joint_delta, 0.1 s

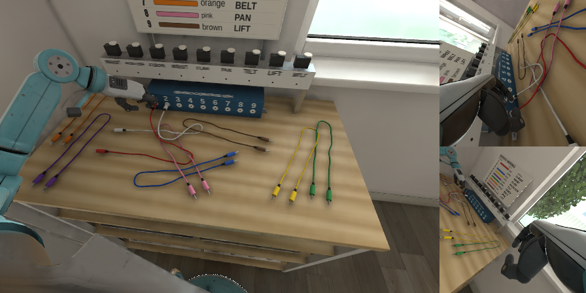R joints 40 54 21 129 90 -94 4, 437 -302 254, 23 22 -95, 76 57 31, 10, tips 18 29 107, 18 64 108, 6 43 74. L joints 17 53 16 106 78 -76 -57, 507 423 62, 34 12 -93, -54 84 -9, 11, tips 18 -29 107, 18 -65 108, 7 -45 70. Torso joints 206. Base. Camera 181 28 451, 56 23 -79, 38 -92 0

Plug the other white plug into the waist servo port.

R503502499500501500502500t500500500i500500500m500501500 L413486571626369505721499t499500500i500500499m500501503 T499 B500500500
